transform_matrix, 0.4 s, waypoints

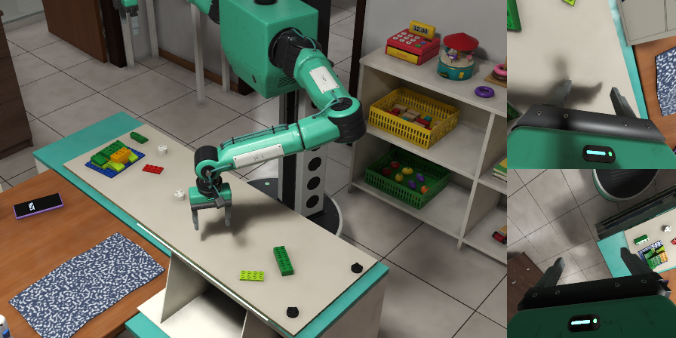R 404 -372 325, -1 0 -100, 0 100 0, 110. L 530 495 85, 0 0 -100, 94 -34 0, 77. Base. Camera 1081 1679 1224, -40 -70 -59, -86 51 -1
right matrix: -1.000 0.000 -0.010 0.404 0.000 1.000 0.001 -0.372 0.010 0.001 -1.000 0.325; gripper: 0.110
left matrix: 0.338 0.941 -0.004 0.530 0.941 -0.338 -0.003 0.495 -0.004 -0.003 -1.000 0.085; gripper: 0.077
base: 0.000 0.000 0.000

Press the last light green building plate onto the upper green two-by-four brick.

right matrix: -1.000 0.000 -0.011 0.404 0.000 1.000 0.002 -0.372 0.011 0.002 -1.000 0.325
left matrix: 0.552 0.834 -0.007 0.503 0.834 -0.552 -0.002 0.656 -0.006 -0.005 -1.000 0.076
